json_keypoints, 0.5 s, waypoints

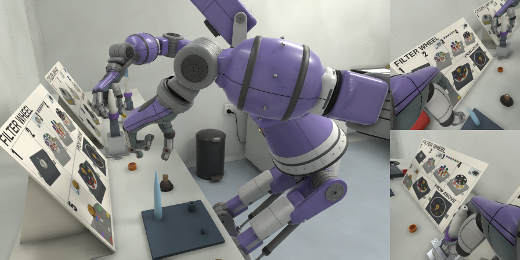R 528 -40 144, -21 24 -95, 76 65 0, 38, tips 15 20 124, 24 73 125, 6 74 125, -10 40 66. L 376 355 178, -5 -19 -98, -97 26 0, 23, tips 15 -21 124, 15 -73 125, 6 -43 74, -10 -40 66. Base. Camera 335 871 423, -8 -93 -36, -100 9 0
{"right": {"points": [553.8, -69.4, 258.1, 506.3, -59.5, 144.5, 550.5, -21.3, 144.4], "thumb": [15.0, 20.0, 124.4], "index": [23.8, 73.3, 125.5], "middle": [6.3, 73.7, 125.2], "ring": [-10.4, 39.9, 65.9]}, "left": {"points": [381.9, 377.0, 295.5, 355.6, 360.1, 177.7, 396.8, 349.1, 177.7], "thumb": [15.3, -20.6, 124.2], "index": [15.2, -73.3, 125.3], "middle": [6.0, -43.3, 74.1], "ring": [-10.1, -40.0, 65.7]}, "base": [0.0, 0.0, 0.000]}

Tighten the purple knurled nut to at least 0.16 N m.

{"right": {"points": [553.9, -68.4, 258.3, 509.8, -57.4, 144.5, 545.8, -23.4, 144.6], "thumb": [15.0, 25.0, 124.4], "index": [23.8, 68.3, 125.5], "middle": [6.3, 69.2, 125.2], "ring": [-10.4, 39.9, 65.7]}, "left": {"points": [381.6, 377.1, 295.6, 355.3, 360.2, 177.8, 396.5, 349.1, 177.8], "thumb": [15.4, -20.4, 124.2], "index": [15.1, -72.3, 125.3], "middle": [5.8, -44.0, 74.1], "ring": [-10.4, -40.2, 65.2]}, "base": [-0.1, -0.1, 0.000]}
